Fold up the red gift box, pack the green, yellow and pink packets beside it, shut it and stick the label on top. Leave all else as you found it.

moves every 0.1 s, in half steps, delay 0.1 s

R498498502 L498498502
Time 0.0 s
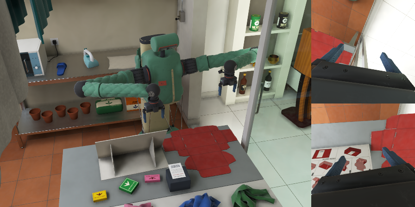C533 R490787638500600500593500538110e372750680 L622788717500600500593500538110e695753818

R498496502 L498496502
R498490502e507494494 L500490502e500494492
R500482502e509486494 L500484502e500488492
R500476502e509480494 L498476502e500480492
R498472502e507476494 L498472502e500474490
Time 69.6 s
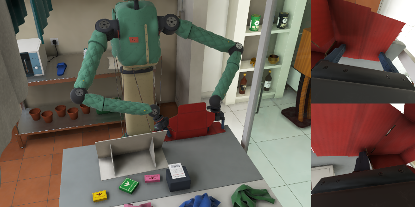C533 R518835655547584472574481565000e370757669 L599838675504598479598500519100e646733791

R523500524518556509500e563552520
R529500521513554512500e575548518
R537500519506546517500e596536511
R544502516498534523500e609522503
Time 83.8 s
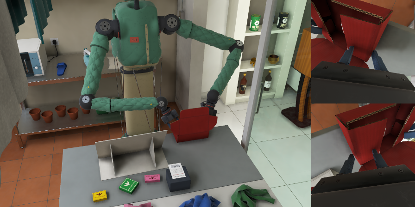C533 R531823657547579461588462529054e379776681 L575823666473580446592538509055e647732798

R499534504473512526500 L493536504487488464500e476560495
R498536502475512527500 L494538501489488465500e474564491
R500534498476512525500 L498532498490488469500e472562491
R498520500485508515500 L498520498492492481500e480540494
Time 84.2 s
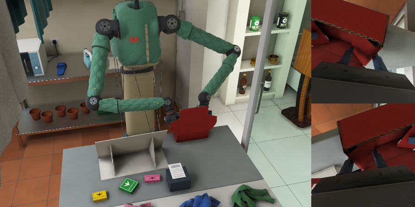C533 R531830657529578444595484526055e390780682 L574830666497578437598516515055e642743799

R498508500 Le489520494
L498502502500500498500
L498500502
hold
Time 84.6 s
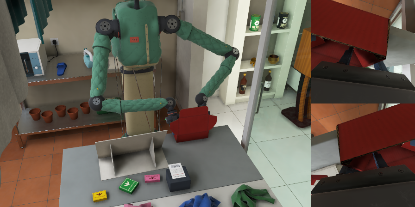C533 R531831657526577441596487525055e391780683 L574831666501577436598513516055e641746799

hold
R478500490492504512490 L521500502497494484490
R462502481484508524490e518488486 L541502502496488472490
R469502486487506519460e516488487 L533502502498490478460
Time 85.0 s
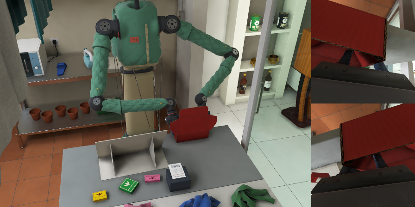C533 R528832655518575437597496523045e392779681 L578831666510575435598504520055e640747799

R487498495495504507463 L515498501498496490460
R494498501 L500496502500498498460
L498496500500500500500
R489498498500504500500 L494498491500504500468
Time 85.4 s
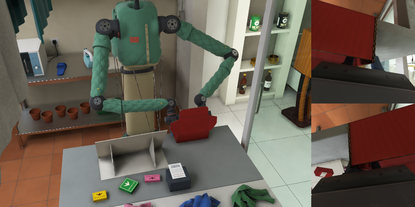C533 R527832655515574435598499522015e393778681 L579832666514574435598501521019e640748799

R478500492500508502500 L492498479500508498500
R471498489500514500500 L478498464500514498500
R467498486500518500500 L472498453500518500500
R462498485500522500500e499504504 L468498443500522500500
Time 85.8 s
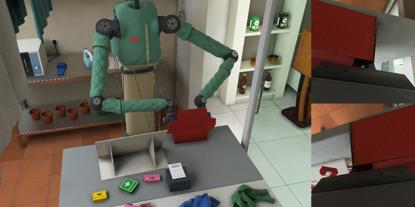C533 R521832652508574433599500512009e391780682 L576832659508574433599500512009e639750794

R462496483500522500500 L466498444500522500500
R462496485500522500500 L464498442500522500500
R462496485500522500500 L462496442500522500500e487506437
R467498488500520500500 L465496448500520500500
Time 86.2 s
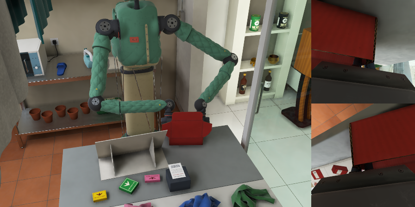C533 R514832649497574433600500496009e390781684 L569832646497574433600500496009e636752784

R469496488500518500500 L468496451500520500500
R476496493500514500500 L474496464500516500500
R485496495500510500500 L483496477500510500500
R489496498 L492496489
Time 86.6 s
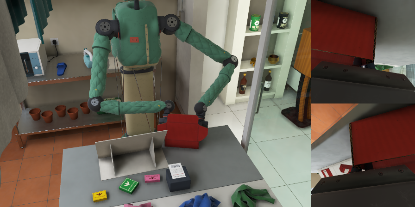C533 R509832647490574434599500485009e389783685 L564832638490575434599500485009e635752775

L498496498
hold
R498498502
R498500502 L500498502
R498508502e507498496 L500506502
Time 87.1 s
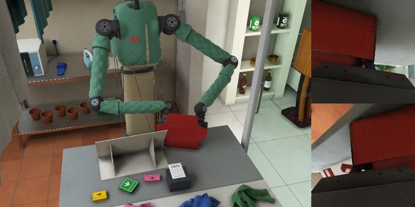C533 R509832646489574434599500484009e389783685 L563832637489575434599500484009e634752775

R498516502 L498514502
R496524503 L499524504
R496530501 L499530504500500500500
R496536501 L498536502500500500497
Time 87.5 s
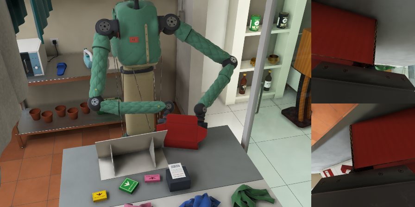C533 R509834647490575435599500484010e389783686 L563833637490575434599500484010e633753774

R496540501498500500497 L500540502498500500506
R496540499 L500536500
R496538499494500501506 L500536500
hold
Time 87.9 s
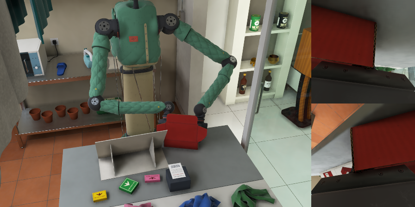C533 R509835647490578438599500484009e390783686 L563835638490577437599500484010e633752772

hold
hold
hold
hold
